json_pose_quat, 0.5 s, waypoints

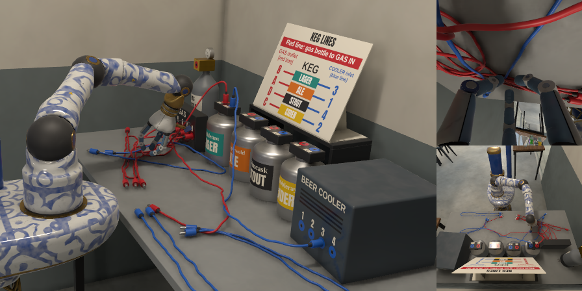R 468 393 819, -30 29 -91, -69 -73 0, 22, tips 0 -19 147, 16 10 146, -17 10 146. Base. Camera -212 -1285 1478, 46 82 -33, 88 -47 6
{"arm": {"position": [0.468, 0.393, 0.819], "rotation": [0.080, -0.908, 0.361, 0.196], "gripper": 0.022, "thumb": [0.000, -0.019, 0.147], "index": [0.016, 0.010, 0.146], "middle": [-0.017, 0.010, 0.146]}, "base": [0.000, 0.000, 0.000]}

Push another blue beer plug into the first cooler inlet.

{"arm": {"position": [0.468, 0.394, 0.777], "rotation": [0.081, -0.908, 0.362, 0.195], "index": [0.017, 0.010, 0.147], "middle": [-0.016, 0.010, 0.147]}}
